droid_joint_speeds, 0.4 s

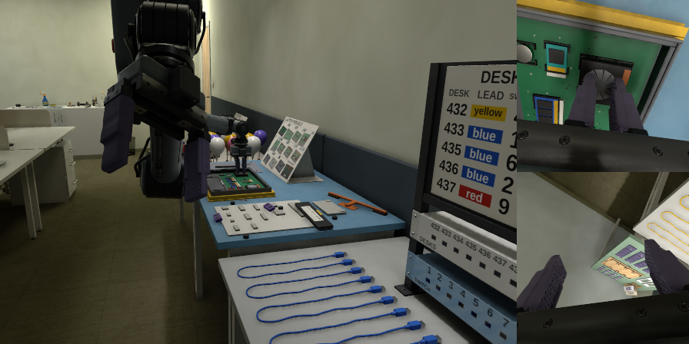R joints -6 6 94 134 4 -98 -44, -13 -706 388, -10 -67 -74, 75 43 -49, 94. L joints 14 23 45 57 -41 -81 -99, 386 623 41, 0 0 -100, 100 -1 0, 20. Torso joints 624. Base. Camera -19 -1100 490, 27 93 -25, 96 -27 1

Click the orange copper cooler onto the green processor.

[0.00, 0.00, 0.00, 0.00, 0.00, 0.00, 0.00, 0.00, 0.06, -0.12, 0.22, 0.29, -0.07, -0.34, -0.08, 0.61, 0.001, 0.001, 0.001, 0.000]
